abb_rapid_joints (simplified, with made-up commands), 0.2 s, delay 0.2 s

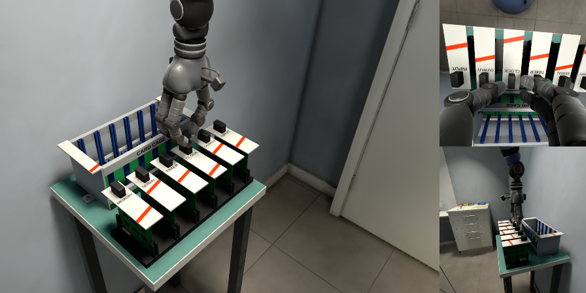R joints 117 26 -117 109 -65 18 85, 725 -57 173, 1 6 -100, 6 100 6, 23, tips 0 -24 176, 15 22 178, -15 22 178. Torso joints 648. Camera 275 429 652, 46 -63 -62, -79 -62 4
MoveAbsJ [117.4,26.0,-116.6,109.1,-65.1,18.3,85.2], v10, fine, tool0;
g_MoveTo 23.4;
Set_thumb [0.0,-23.6,176.4];
Set_index [15.2,22.3,178.1];
Set_middle [-15.2,22.3,178.1];
Set_torso [647.7];

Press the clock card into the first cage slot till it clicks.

MoveAbsJ [116.4,25.8,-116.8,108.7,-64.8,17.4,85.0], v80, fine, tool0;
Set_thumb [0.0,-23.8,177.0];
Set_index [15.2,22.9,178.0];
Set_middle [-15.2,22.9,178.0];
